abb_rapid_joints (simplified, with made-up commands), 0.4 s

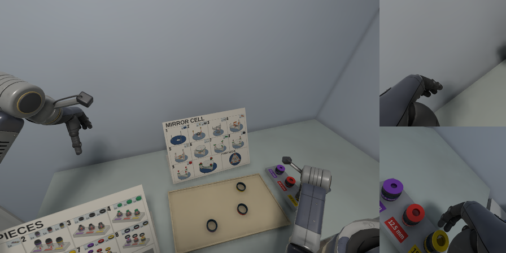R joints 60 16 -14 92 -13 -75 28, 357 -566 70, 0 0 -100, 29 -96 0, 43, tips 15 18 124, 24 76 125, 6 76 125, -10 40 66, -22 39 59. L joints 39 77 -52 92 51 -98 34, 567 211 365, 0 0 -100, -100 0 0, 96, tips 15 12 123, 21 -106 124, 4 -106 125, -13 -107 122, -28 -104 102. Torso joints 684. Base. Camera 116 -20 716, 76 -19 -63, -24 -97 0
T_ROB_R: MoveAbsJ [59.6,15.7,-14.4,92.0,-13.4,-74.7,28.4], v10, fine, tool0;
T_ROB_R: g_MoveTo 42.8;
T_ROB_R: Set_thumb [14.9,18.2,124.0];
T_ROB_R: Set_index [23.7,75.9,125.0];
T_ROB_R: Set_middle [6.2,76.0,125.4];
T_ROB_R: Set_ring [-9.7,40.4,65.6];
T_ROB_R: Set_little [-21.7,38.8,59.2];
T_ROB_L: MoveAbsJ [38.6,77.4,-52.0,92.2,50.6,-98.3,34.1], v10, fine, tool0;
T_ROB_L: g_MoveTo 96.0;
T_ROB_L: Set_thumb [15.1,12.0,123.1];
T_ROB_L: Set_index [21.1,-105.7,124.2];
T_ROB_L: Set_middle [4.0,-106.2,125.3];
T_ROB_L: Set_ring [-12.5,-106.9,121.5];
T_ROB_L: Set_little [-28.1,-104.4,102.2];
Set_torso [683.7];
Set_base [0.0,0.0,0.0];

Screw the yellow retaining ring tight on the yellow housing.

T_ROB_R: MoveAbsJ [74.3,19.4,-15.4,87.3,24.5,-74.1,-31.9], v150, fine, tool0;
T_ROB_R: g_MoveTo 42.4;
T_ROB_R: Set_thumb [14.2,17.8,124.0];
T_ROB_R: Set_index [23.7,75.2,125.0];
T_ROB_R: Set_ring [-9.7,40.4,65.0];
T_ROB_R: Set_little [-21.5,38.8,59.3];
T_ROB_L: MoveAbsJ [38.6,77.3,-52.1,92.2,50.5,-98.2,34.1], v10, fine, tool0;
Set_base [0.1,0.0,0.0];
